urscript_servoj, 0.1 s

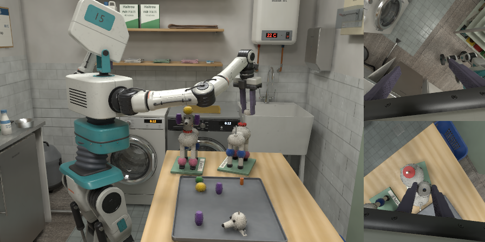R joints 100 54 -69 60 -102 110 4, 546 -486 282, 15 -1 -99, -2 -100 1, 38. L joints 153 -6 112 74 27 99 120, 350 477 437, 0 0 -100, 0 -100 0, 128. Torso joints 391. Base. Camera -689 -1346 621, 66 71 -25, 73 -68 1
servoj([1.7535, 0.9472, -1.2054, 1.0433, -1.7718, 1.9185, 0.0761]) # right
rq_move(179) # right
servoj([2.6755, -0.1081, 1.9592, 1.2954, 0.4761, 1.7328, 2.0905]) # left
rq_move(0) # left
set_torso([0.391])
set_base([0.000, 0.000, 0.0000])

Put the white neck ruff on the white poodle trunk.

servoj([1.7707, 0.8427, -1.2050, 0.9684, -1.7633, 1.9080, -0.0362]) # right
rq_move(206) # right
servoj([2.6762, -0.1088, 1.9591, 1.2958, 0.4760, 1.7343, 2.0906]) # left
set_base([0.000, 0.000, 0.0001])
